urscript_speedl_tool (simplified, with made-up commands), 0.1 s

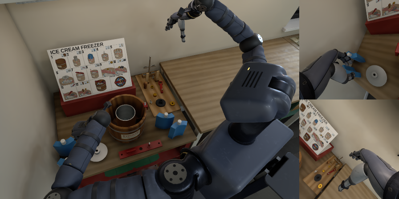R 158 530 839, 0 100 0, -60 0 80, 96, tips 15 -12 123, 21 106 124, 4 106 125, -13 107 122, -28 104 102. L -251 839 431, -3 100 -8, 96 1 -27, 28, tips 15 -26 124, 24 -70 125, 6 -70 125, -10 -40 66, -21 -39 60. Base. Camera 1063, 5 78 62, 100 -6 0

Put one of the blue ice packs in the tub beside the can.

right: speedl(in_tool([0.000, 0.000, 0.000, 0.00, 0.00, 0.00]), a=5)
right: rq_move(0)
right: set_thumb([0.000, 0.000, 0.000])
right: set_index([0.000, 0.000, 0.000])
right: set_middle([0.000, 0.000, 0.000])
right: set_ring([0.000, 0.000, 0.000])
right: set_little([0.000, 0.000, 0.000])
left: speedl(in_tool([-0.150, -0.102, 0.041, -0.05, -0.12, -0.67]), a=5)
left: rq_move(169)
left: set_thumb([0.000, 0.000, 0.000])
left: set_index([0.000, 0.000, 0.000])
left: set_middle([0.000, 0.000, 0.000])
left: set_ring([0.000, 0.000, 0.000])
left: set_little([0.000, 0.000, 0.000])
set_base([0.000, 0.000, 0.00])
